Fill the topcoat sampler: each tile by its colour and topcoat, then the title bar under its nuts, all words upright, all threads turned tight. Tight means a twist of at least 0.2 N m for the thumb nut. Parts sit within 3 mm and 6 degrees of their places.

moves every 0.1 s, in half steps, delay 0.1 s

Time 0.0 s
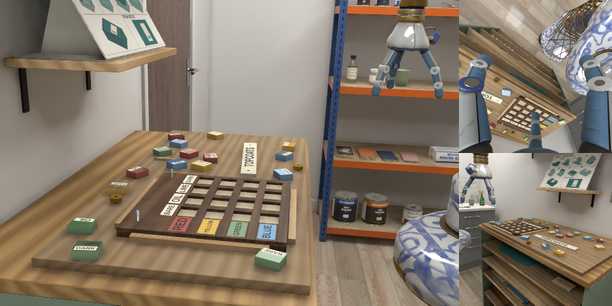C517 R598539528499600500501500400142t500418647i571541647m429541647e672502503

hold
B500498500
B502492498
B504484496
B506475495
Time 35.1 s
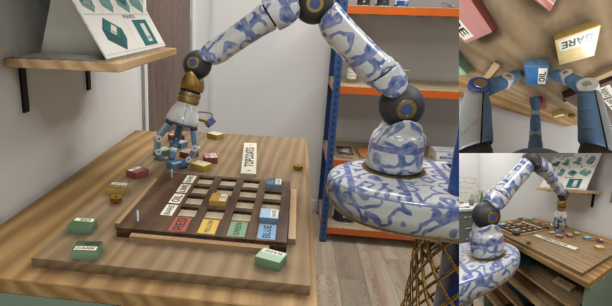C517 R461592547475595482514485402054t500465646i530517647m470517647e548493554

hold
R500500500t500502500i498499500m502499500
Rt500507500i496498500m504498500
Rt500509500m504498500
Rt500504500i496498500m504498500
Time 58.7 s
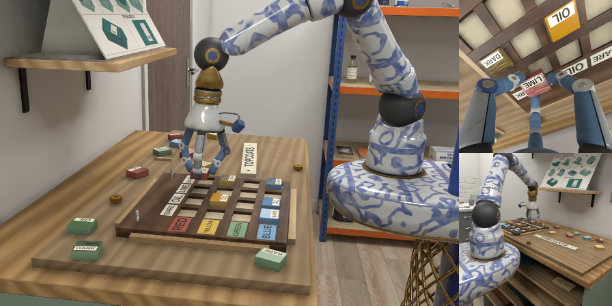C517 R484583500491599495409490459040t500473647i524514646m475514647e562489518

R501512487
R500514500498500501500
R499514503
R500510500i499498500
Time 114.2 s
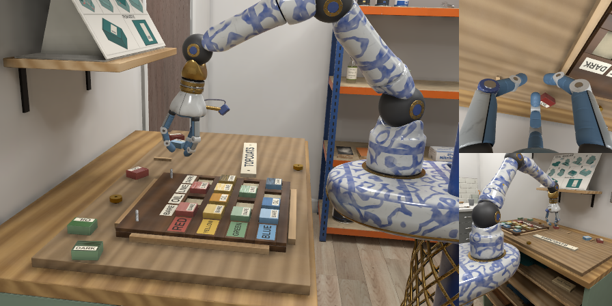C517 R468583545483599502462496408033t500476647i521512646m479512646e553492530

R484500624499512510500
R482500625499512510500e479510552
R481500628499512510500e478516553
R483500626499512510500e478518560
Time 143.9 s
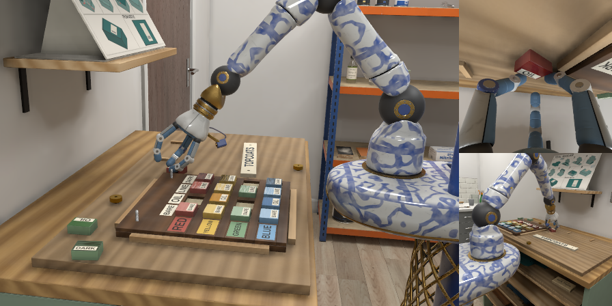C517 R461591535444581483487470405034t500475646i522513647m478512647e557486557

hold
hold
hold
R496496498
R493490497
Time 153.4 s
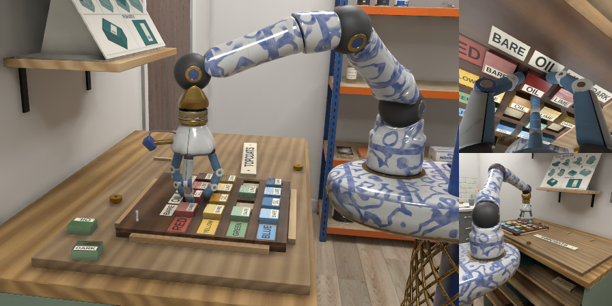C517 R482591482500600499514501599040t500472646i524514647m476514646e558507499

R501496502t500498500i501501500m499501500
R500492500t500497500i502501500m498501500
R500488500t500499500i501501500m499501500
R501484502
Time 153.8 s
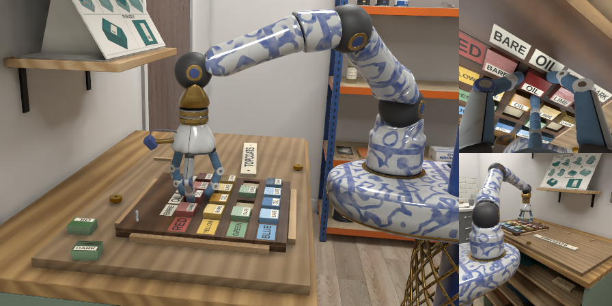C517 R482590482500600499513501599044t500470646i526515647m474514646e558506499

R499480506500498500500i501501500
R495468518500492500500t500499500
R490458535500486500500t500497500i502502500m498502500
R483468564500476500500t500496500i503502499m496503500
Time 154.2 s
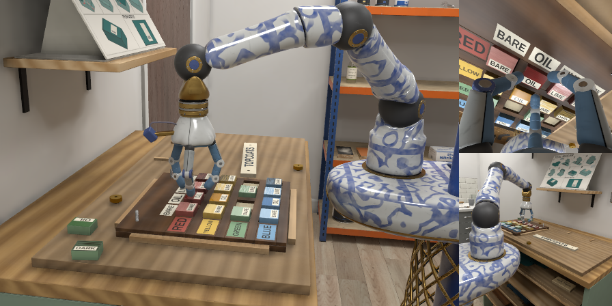C517 R481585483500600499510501599045t500469646i527515647m474515646e559504501

R474484587500466500500
R470496604500458500500t500498500i502501500
R467498610500456500500
R469498612500456500500
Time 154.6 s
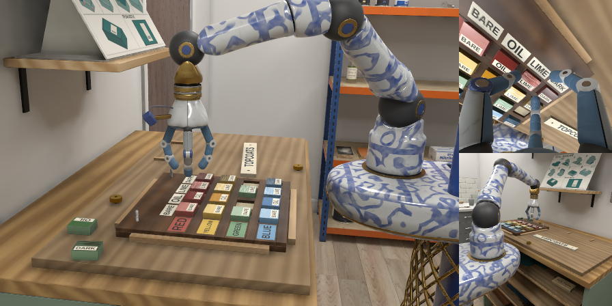C517 R476581501500600499486501599053t500466646i529517646m470517647e555500510

R469500609500456500500e470500546
R475500596500462500500e474504541
R480500575500470500500
R486500548501482502500
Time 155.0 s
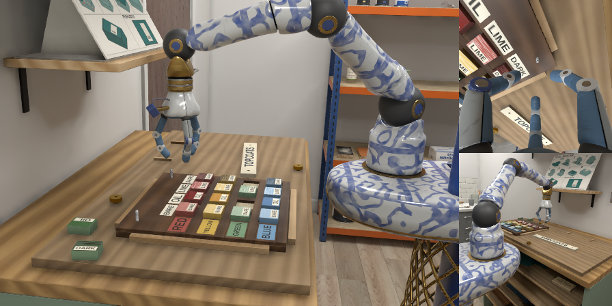C517 R470581524501600499456501590054t500465646i530518647m470518647e549500520

R492500524501490502500
hold
hold
hold
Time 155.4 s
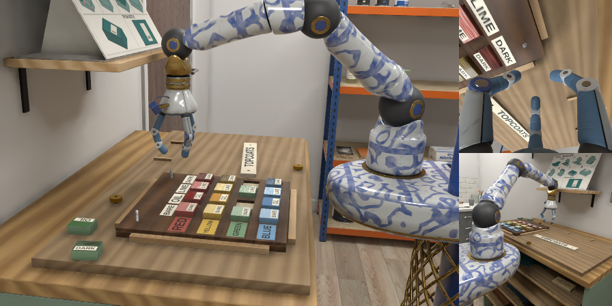C517 R468581531500600500448500585054t500465646i530518647m470518647e547500524

B500501500
B500505500
B500511500
B500517500
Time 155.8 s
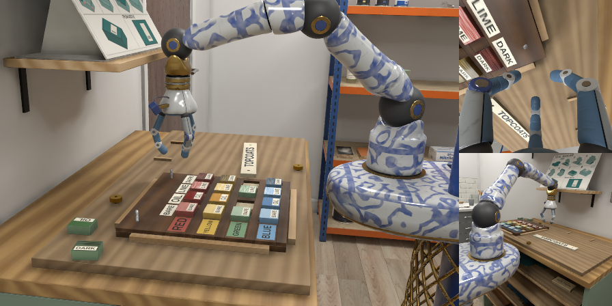C517 R468581529500600500448500585054t500465646i530518647m470518647e547500523

B500523500
B500528500
B500532500
B499536500
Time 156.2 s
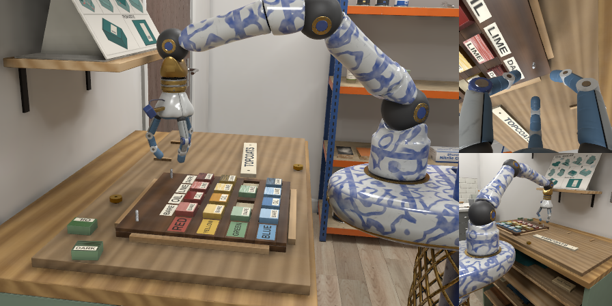C517 R466581519500600500448500585054t500465646i530518647m470518647e546500514

B499541500
B500545500
B500548500
B499550500
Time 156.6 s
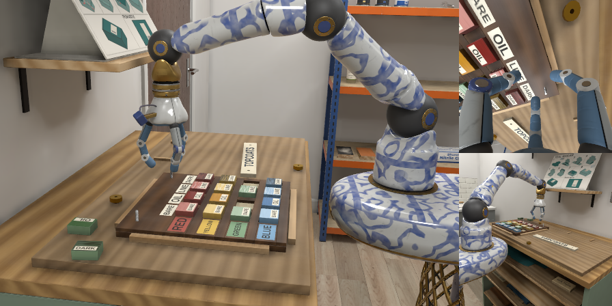C517 R464581500500600500448500585054t500465646i530518647m470518647e544500496

B499552500
B500553500
B500554500
B500554500
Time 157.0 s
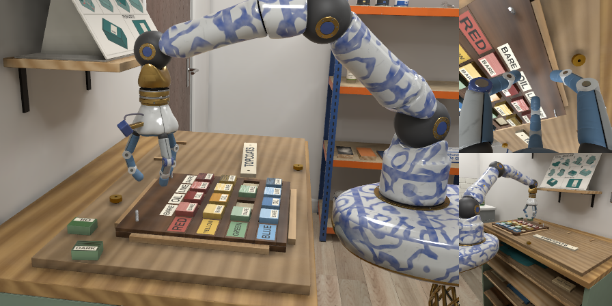C517 R462581478500600500448500585054t500465646i530518647m470518647e541500474

B499553500
B499551500
B499550500
B500548500
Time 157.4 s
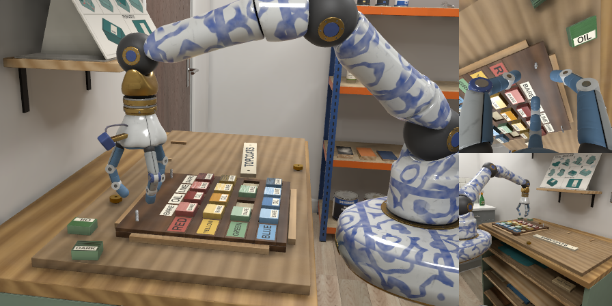C517 R460581455500600500448500585054t500465646i530518647m470518647e539500451

B500544500
B500540500
B500536500
B500532500
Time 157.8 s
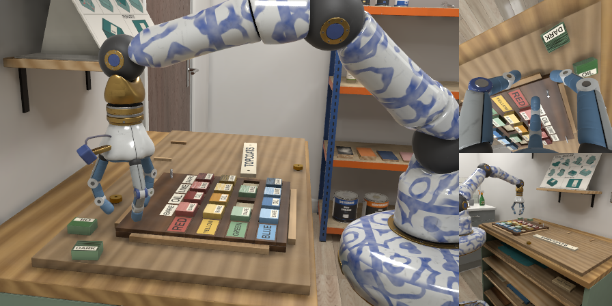C517 R457581437500600500448500585054t500465646i530518647m470518647e537500432

B499527500
B499522500
B500517500
B500511500
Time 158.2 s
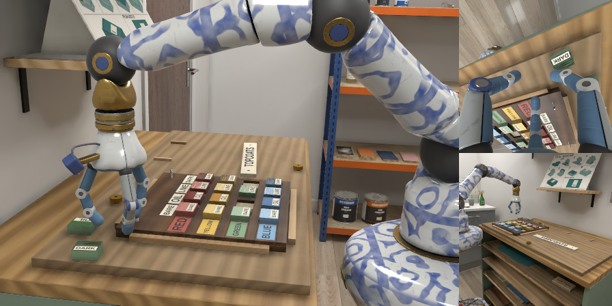C517 R456581426500600500448500585054t500465646i530518647m470518647e535500420

hold
hold
hold
hold
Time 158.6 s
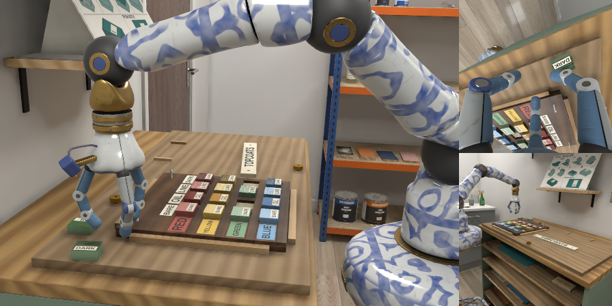C517 R456581424500600500448500585054t500465646i530518647m470518647e535500417

hold
hold
R491500504
R477502505
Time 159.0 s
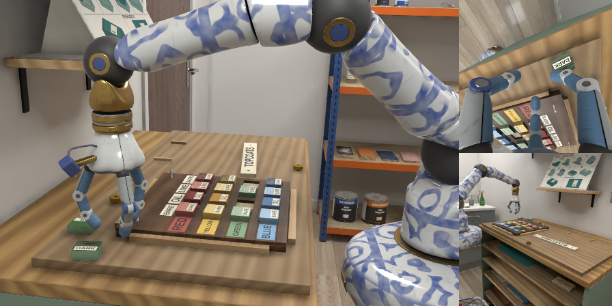C517 R456581424500600500448500585054t500465646i530518647m470518647e535500417

R454508511
R441516515
R449520514
R468516509
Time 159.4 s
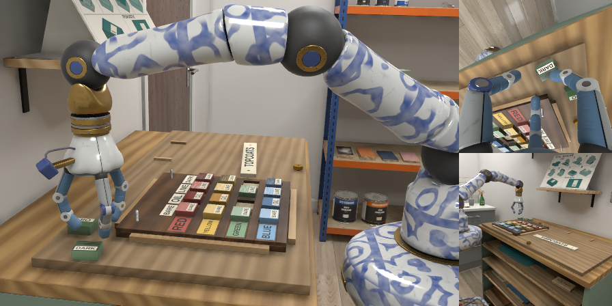C517 R446583426501600500448500585054t500465646i530518647m470518647e528509420

R486508504
hold
hold
hold
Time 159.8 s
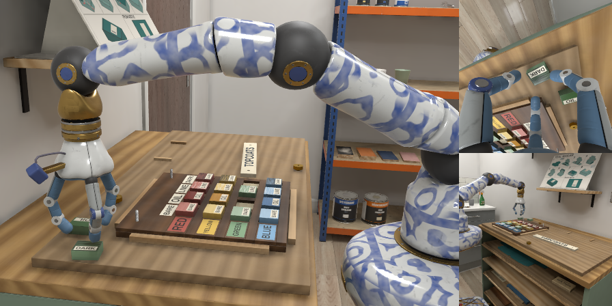C517 R443585427500600500448500585054t500465646i530518647m470518647e524514423

hold
R498504501
R497508502
R493520504500502500500
R494530506
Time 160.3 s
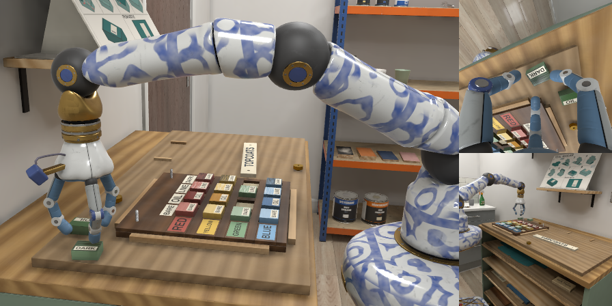C517 R443586427500600500448500585054t500465646i530518647m470518647e523514423

R494534506
R497534502
R498524501
R500512500
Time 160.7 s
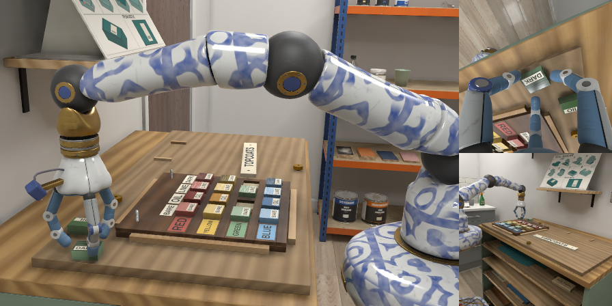C517 R442593428500600500449500586054t500465646i530518647m470518647e522518423

hold
hold
Rt500503500i497498500m502499500
Rt500505500i495497500m504498500
hold
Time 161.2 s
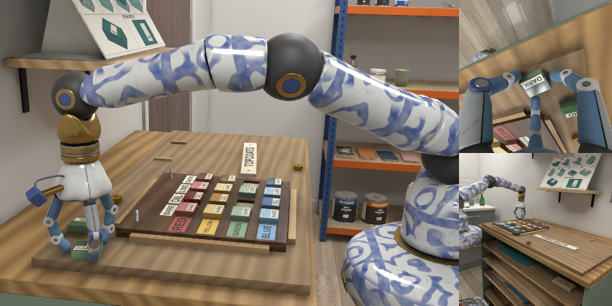C517 R442594428500600500449500586053t500466646i530517647m470517647e522518423

Rt500505500i495497500m504498500
Rt500505500i495497500m504497500
R500500500t500505500i495497500m504497500
Rt500499500i498499500m500499500
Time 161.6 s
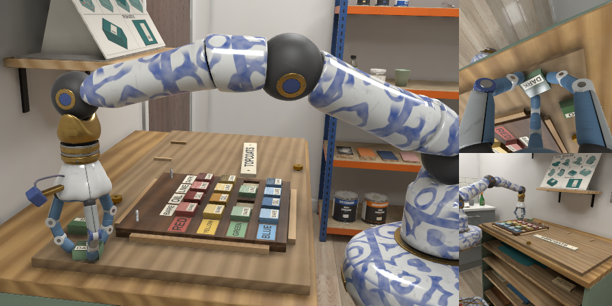C517 R442594428500600500449500586042t500472647i524514647m474515647e522518423

Rt500502499i496498498m504498498
hold
Rt500505499m504498499
hold
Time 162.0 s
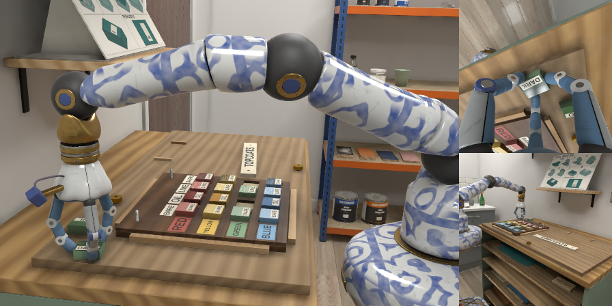C517 R442594428500600500449500586039t500472647i522513646m476515646e522518423

Ri498498500m502497500
Rt500503499m503496499
R500498500
R500490500
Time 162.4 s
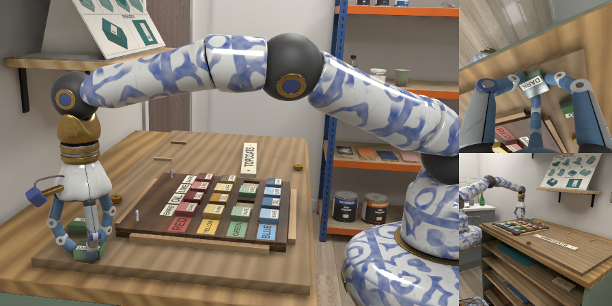C517 R442594428500600500449500586038t500473647i522513647m476515647e522518423

R501480502
R505458504500498500500
R511442512500494500500
R529446533501484502500
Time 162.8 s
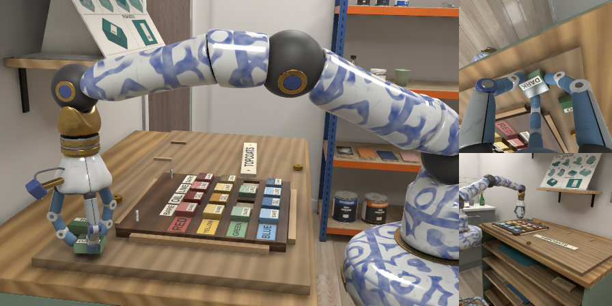C517 R442590429500600500448500586038t500472647i521513647m475514647e522516423

R549462556499472503500
R569478575497462502500
R581492590499454503500
R586498594499450503500e555430533
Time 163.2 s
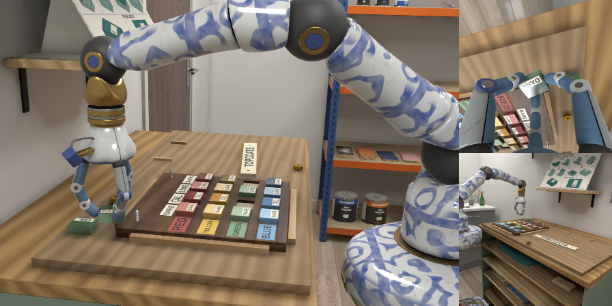C517 R452581440498600499433499574038t500472647i521513647m475514647e531502427

R587498596499450503500
R586500597499452503500
R586500597499452503500
R585498595502450503500i500498499m503496499
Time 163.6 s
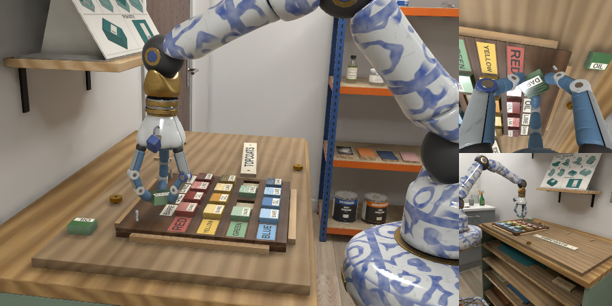C517 R470581460495600497411497545038t500472647i521513647m475514647e543487436

R585498595502450503500
R586498597501452504500
R584500598501452504500
R585500595502450503500
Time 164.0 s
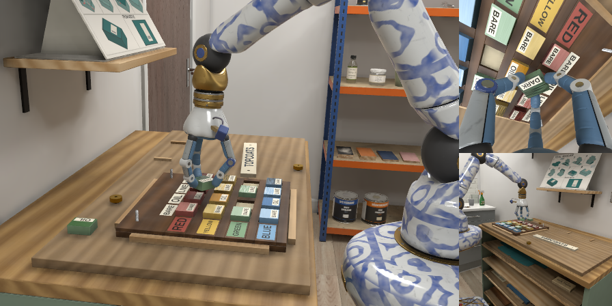C517 R488581481493600496401493510038t500472647i522512646m475514647e554480447

R582498592502450503500
R575498585503456505500
R566504574502462503500
R543516551501474502500
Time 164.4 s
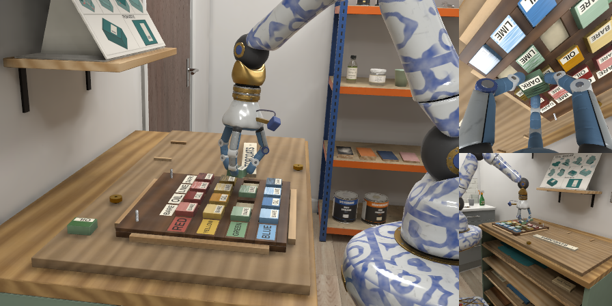C517 R506581501491599495404490474038t500472647i522512646m475514647e562477456

R523526528501486502500t500504499i498500500
R509526511
R504520502502498499500
R500510500
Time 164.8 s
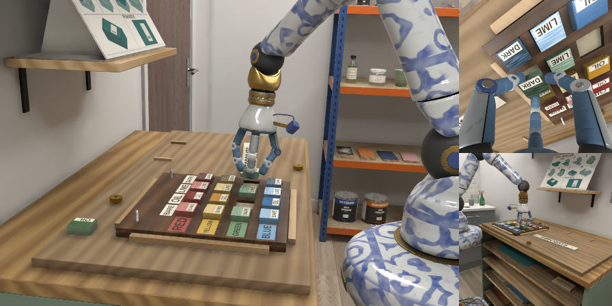C517 R513585509490599494408489462038t500473647i522512646m475514647e562478460

hold
hold
R498506501504500502500
R499512503505498504500
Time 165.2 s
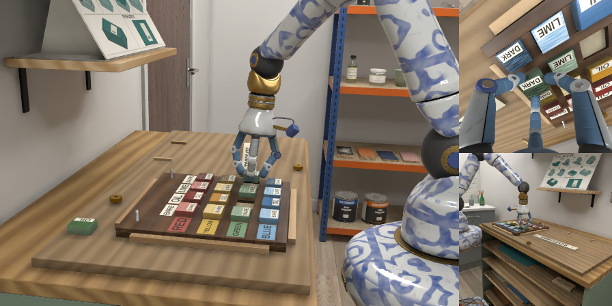C517 R513587509491599495408489461038t500473647i522513647m475514647e561478461

R501512502
hold
R501504502
R504502502
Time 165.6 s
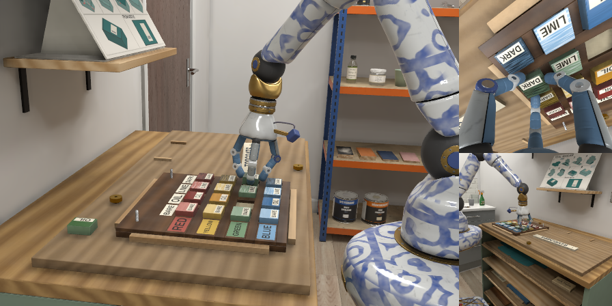C517 R513589509489599497409489460038t500473647i522513647m475514647e561478461

R501502502504500495500
R497504499507500488500
R496506498508500487500e476510482
R496506498507500488500
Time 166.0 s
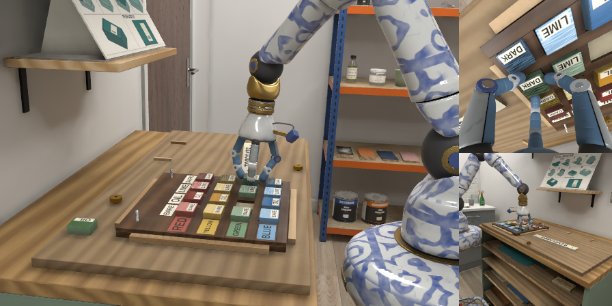C517 R513590509493600499409493460038t500473647i522513647m475514647e560479460

R496502498504500492500
hold
R500500500
hold
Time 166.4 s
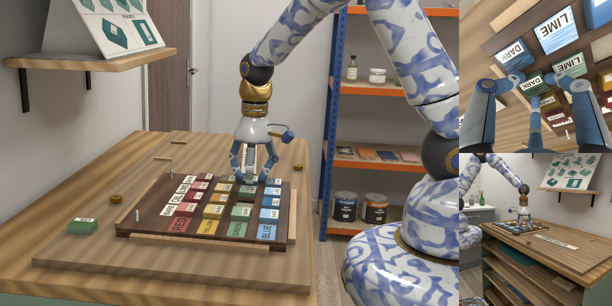C517 R512590509498600502408500460038t500473647i522513647m475514647e556480458

Rt500502499m503497499
R499500503500502500500t500501500i499500500m501499500
R500498507t500499500i501500500m499500500
R500498507500502500500t500499500i501501500m499501500
R501498504t500498500i502501500m498501500
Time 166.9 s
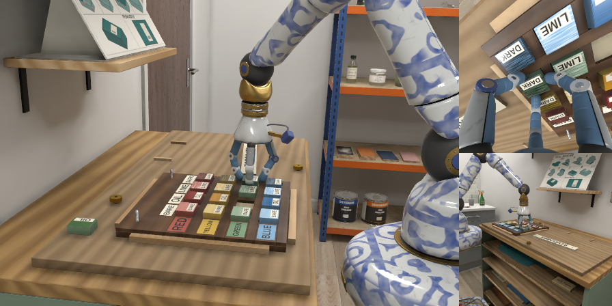C517 R512590510499600502408500461039t500472647i523513647m475515647e556480458

R501492502t500497500i501501500m497501500
R500486500i501501500
R499482498m499500500
R495478496i502501500
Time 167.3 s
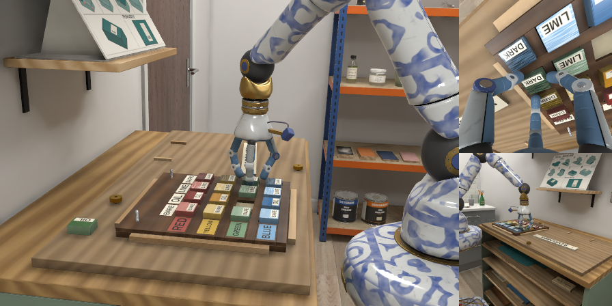C517 R512589510498600502408499461045t500469647i525514647m472516647e557480458

R480474484501496502500
R460474472501492504500t500499500i503502500m499500500
R435484452500486507500t500496500i504502500m497502500
R413496438501482509500
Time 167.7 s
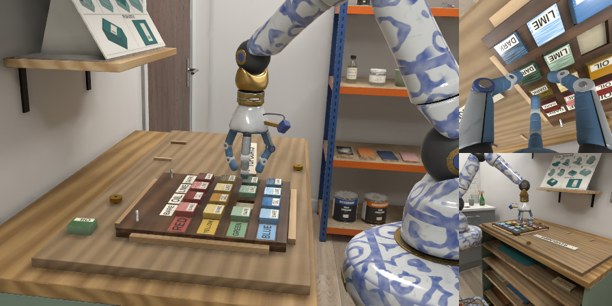C517 R508584507497600503409498459047t500468647i527515647m472516647e559479456

R400500429502480511500
R398500426502480511500i501501499
R398500426502480511500
R395500425502478511500
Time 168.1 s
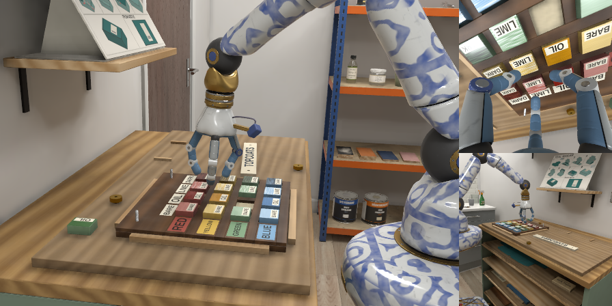C517 R487583492490599503416493446054t500465647i530517647m469518647e553481452

R395500425503478512500
R395500425502480513500
R397500424503480512500
R395502425503480512500
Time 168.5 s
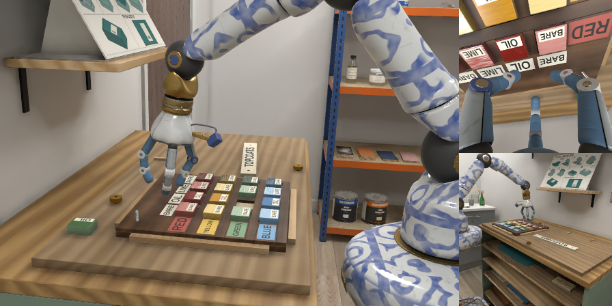C517 R464583476482598503426488434055t500465647i530518646m469518647e544487447

R397502427503480512500e451544470
R398500429506480513500e451548470
R409500435505482511500e456548477
R424500447504486509500
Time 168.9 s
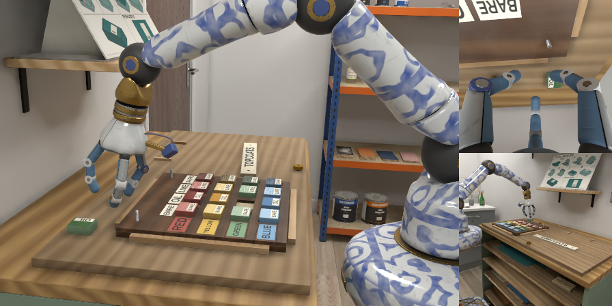C517 R442583459474597503438486423055t500465647i530518646m469518647e533496441

R451502465503490508500
R475504483502494506500
R491502497
hold
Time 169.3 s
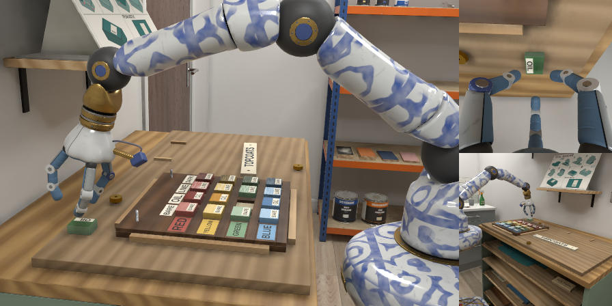C517 R430583451470595503445485418055t500465647i530518646m469518647e528504439

R500500500
hold
R501500502
R499502503
R499508503
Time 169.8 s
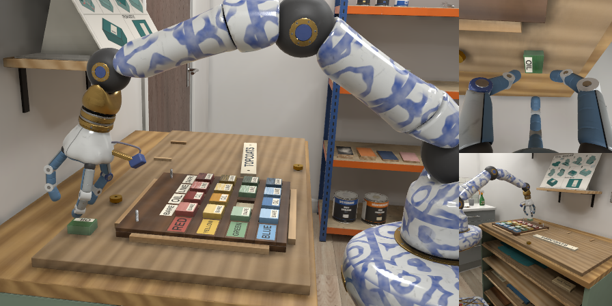C517 R430584451469595503445485418055t500465647i530518646m469518647e528504439

R498520504500502500500
R498528504500504500500
R498534504
R499534503
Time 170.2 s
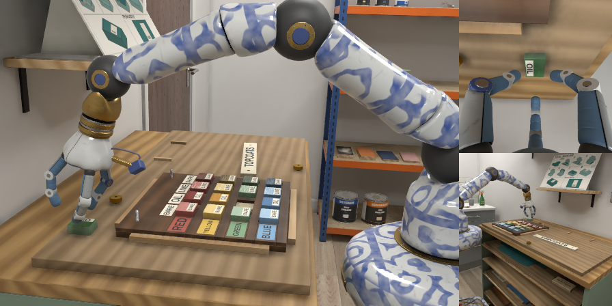C517 R429587451469595503444485418055t500465647i530518646m469518647e526505439

R501524502
R500512500
hold
R500500500
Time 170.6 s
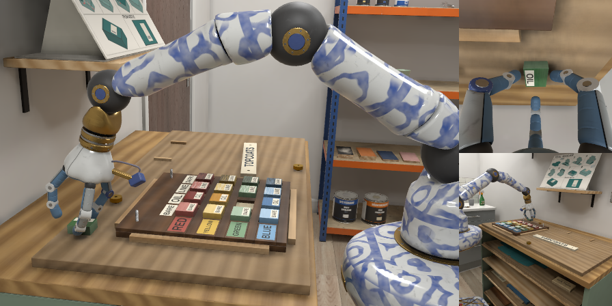C517 R429593452469595503444485419055t500465647i530518646m469518647e525507439

Rt500504499i498499500m503498499
Rt500506499i496498500m505497499
Rt500506500
Rt500504500i496498500m504497500
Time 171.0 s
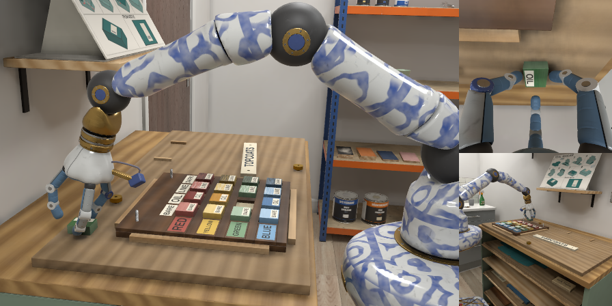C517 R429593452469595503444485419048t500469646i528517646m472516646e525507439

Rt500504500i496498500m504498500
Rt500503500i496498500m504498500
Rt500501500i499499500m501499500
Rt500502499i497497499m503498499
